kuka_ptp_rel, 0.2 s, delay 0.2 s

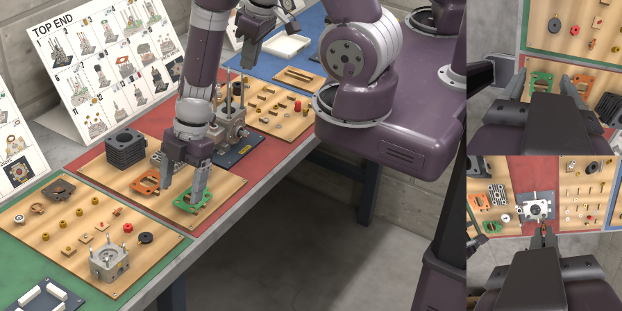R joints -27 23 27 107 -18 14 38, 408 -30 1090, 18 0 -98, 10 -99 1, 10. L joints 3 26 73 70 -56 18 142, 371 261 934, 0 26 -97, 100 0 0, 70. Torso joints 901. Base. Camera -291 1036 1771, 46 -66 -59, -82 -58 2

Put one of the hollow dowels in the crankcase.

R: PTP_REL {A1 0.03, A2 0.32, A3 -0.19, A4 0.05, A5 -0.62, A6 -0.12, A7 0.60}
R: GRIP(5.7)
L: PTP_REL {A1 0.04, A2 0.15, A3 -0.14, A4 -0.02, A5 0.07, A6 0.00, A7 -0.12}
